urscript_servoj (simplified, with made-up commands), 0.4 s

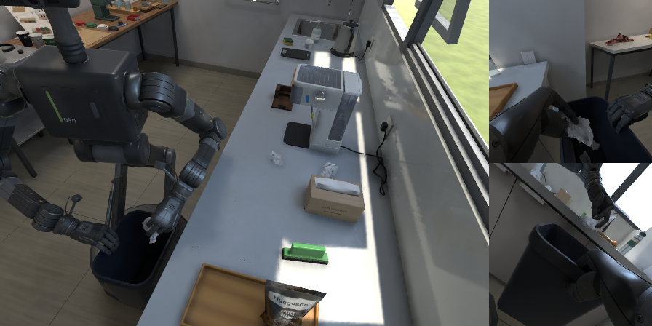R joints 18 31 -65 102 -108 28 128, 266 59 682, 5 42 -91, 11 90 42, 0, tips 15 38 124, 21 54 125, 3 53 125, -12 54 119, -27 61 108. L joints -33 26 18 137 62 -54 3, 282 213 822, 9 -54 -84, -98 11 -18, 0, tips 0 -48 118, 20 -37 120, 8 -56 129, -10 -43 56, -22 -42 51. Torso joints 280. Base. Camera 764 475 1583, -73 3 -68, -2 100 7
right: servoj([0.3150, 0.5324, -1.1283, 1.7724, -1.8920, 0.4881, 2.2376])
right: rq_move(254)
right: set_thumb([0.015, 0.038, 0.124])
right: set_index([0.021, 0.054, 0.125])
right: set_middle([0.003, 0.053, 0.125])
right: set_ring([-0.012, 0.054, 0.119])
right: set_little([-0.027, 0.061, 0.108])
left: servoj([-0.5778, 0.4512, 0.3066, 2.3838, 1.0743, -0.9503, 0.0507])
left: rq_move(255)
left: set_thumb([0.000, -0.048, 0.118])
left: set_index([0.020, -0.037, 0.120])
left: set_middle([0.008, -0.056, 0.129])
left: set_ring([-0.010, -0.043, 0.056])
left: set_little([-0.022, -0.042, 0.051])
set_torso([0.280])
set_base([0.000, 0.000, 0.0000])

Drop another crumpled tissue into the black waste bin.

right: servoj([0.3138, 0.5370, -1.1299, 1.7743, -1.8644, 0.4759, 2.2113])
right: rq_move(255)
right: set_thumb([0.017, 0.070, 0.108])
right: set_index([0.020, 0.041, 0.120])
right: set_middle([0.005, 0.043, 0.120])
right: set_ring([-0.012, 0.052, 0.118])
left: servoj([-0.5023, 0.4445, 0.1378, 2.3235, 1.0066, -0.9156, -0.0417])
left: set_thumb([0.018, -0.072, 0.107])
left: set_index([0.017, -0.031, 0.116])
left: set_middle([0.004, -0.030, 0.113])
left: set_ring([-0.010, -0.042, 0.056])
left: set_little([-0.021, -0.041, 0.051])
set_base([0.000, 0.000, -0.0001])
